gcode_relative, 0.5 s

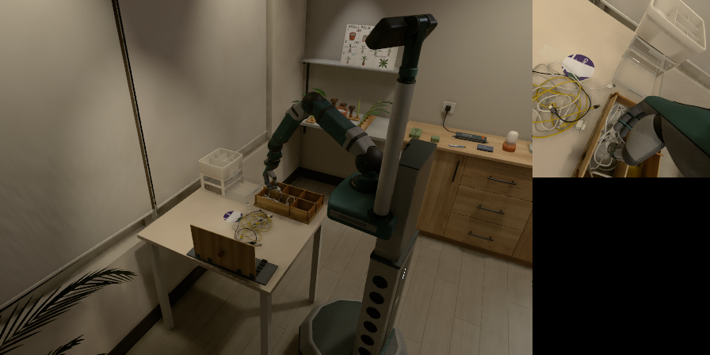R 576 -103 143, -50 11 -86, 84 -19 -51, 21, tips 15 31 123, 23 67 125, 6 66 124. Base. Camera -329 1239 1151, 50 -70 -51, -82 -58 0

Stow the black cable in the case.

G91 G1 X24.3 Y76.1 Z-32.6 A0.2 B0.5 C8.5 S25.6
M100 (thumb) 0.1 -4.7 0.8
M100 (index) 0.8 0.9 0.5
M100 (middle) 0.0 1.4 1.2
